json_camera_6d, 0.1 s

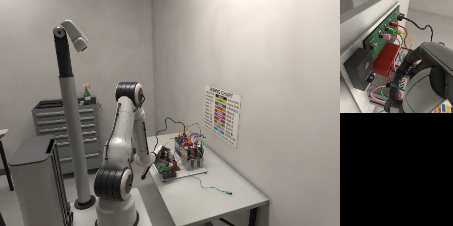R 21 322 1367, 84 35 41, -33 -27 90, 1, tips 28 50 154, 29 80 156, 9 64 89, -15 61 79, -31 60 72. Base. Camera 814, -1 -96 -29
{"arm": {"position": [0.021, 0.322, 1.367], "rotation": [-0.431, 0.896, 0.111, -0.330, -0.271, 0.904], "gripper": 0.001, "thumb": [0.028, 0.050, 0.154], "index": [0.029, 0.080, 0.156], "middle": [0.009, 0.064, 0.089], "ring": [-0.015, 0.061, 0.079], "little": [-0.031, 0.060, 0.072]}, "base": [0.000, 0.000, 0.000]}

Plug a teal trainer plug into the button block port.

{"arm": {"position": [0.020, 0.341, 1.371], "rotation": [-0.443, 0.893, 0.084, -0.338, -0.253, 0.906], "gripper": 0.000, "thumb": [0.031, 0.067, 0.146], "index": [0.029, 0.064, 0.147], "middle": [0.009, 0.064, 0.089], "ring": [-0.015, 0.061, 0.079], "little": [-0.031, 0.060, 0.072]}, "base": [0.000, 0.000, 0.000]}
